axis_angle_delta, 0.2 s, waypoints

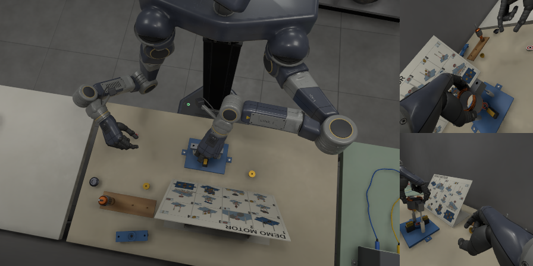R 399 -258 1012, 6 63 -78, 88 33 33, 15, tips 15 26 124, 15 68 125, 6 44 74, -10 40 66, -21 39 59. L 380 11 1019, -5 2 -100, -91 42 5, 49, tips 16 -14 124, 24 -77 125, 6 -78 125, -10 -43 56, -22 -42 50. Base. Camera 603 33 2010, -27 -6 -96, -18 98 -1

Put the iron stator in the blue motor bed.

right position: 0.0 0.0 0.0; gripper: 1.5; thumb: 0.0 0.0 0.0; index: 0.0 0.0 0.0; middle: 0.0 0.0 0.0; ring: 0.0 0.0 0.0; little: 0.0 0.0 0.0
left position: 0.1 0.1 0.0; rotation: -0.45 -0.89 -0.04 0.2; gripper: 3.4; thumb: 0.2 -3.5 -0.9; index: -0.2 1.8 -0.4; middle: 0.0 1.8 -0.5; ring: 0.0 0.1 0.0; little: 0.0 0.0 0.0
base: 0.0 0.0 0.0
